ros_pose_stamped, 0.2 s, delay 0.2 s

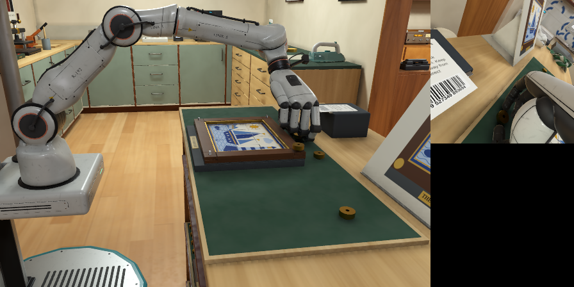R 780 -110 8, 1 1 -100, 26 -97 0, 20, tips 24 37 154, 24 96 156, 9 62 105, -14 57 93, -30 55 85. Base. Camera 428 -999 346, 12 93 -36, 99 -13 1
pose: {position: {x: 0.7804, y: -0.1101, z: 0.0084}, orientation: {x: -0.992, y: -0.129, z: -0.004, w: 0.002}}
gripper: {position: 0.0204}
thumb: {thumb_x: 0.0238, thumb_y: 0.0372, thumb_z: 0.1544}
index: {index_x: 0.0244, index_y: 0.0961, index_z: 0.1564}
middle: {middle_x: 0.0090, middle_y: 0.0617, middle_z: 0.1051}
ring: {ring_x: -0.0140, ring_y: 0.0571, ring_z: 0.0935}
little: {little_x: -0.0302, little_y: 0.0554, little_z: 0.0846}
base: {forward: 0.0000, left: 0.0000, turn_left: 0.000}

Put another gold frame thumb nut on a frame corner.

pose: {position: {x: 0.7807, y: -0.1106, z: 0.0050}, orientation: {x: -0.992, y: -0.129, z: -0.005, w: 0.002}}
gripper: {position: 0.0182}
thumb: {thumb_x: 0.0239, thumb_y: 0.0399, thumb_z: 0.1544}
index: {index_x: 0.0239, index_y: 0.0938, index_z: 0.1570}
middle: {middle_x: 0.0089, middle_y: 0.0617, middle_z: 0.1052}
ring: {ring_x: -0.0141, ring_y: 0.0573, ring_z: 0.0932}
little: {little_x: -0.0297, little_y: 0.0554, little_z: 0.0844}
